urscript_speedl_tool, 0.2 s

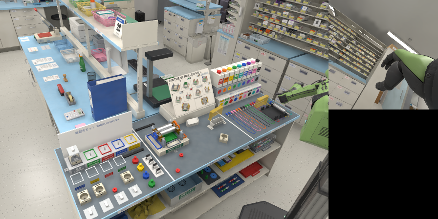R 1161 959 1689, 75 45 49, 37 -89 25, 52, tips 15 13 125, 23 81 125, 6 81 125, -10 40 66. Base. Camera 1209, 3 58 81, 100 -5 0

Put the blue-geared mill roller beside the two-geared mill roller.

speedl(in_tool([0.035, -0.075, 0.012, 0.40, -0.03, 0.03]), a=5)
rq_move(115)
set_thumb([0.000, 0.000, 0.000])
set_index([0.000, 0.000, 0.000])
set_middle([0.000, 0.000, 0.000])
set_ring([0.000, 0.000, 0.000])
set_base([0.000, 0.000, 0.00])
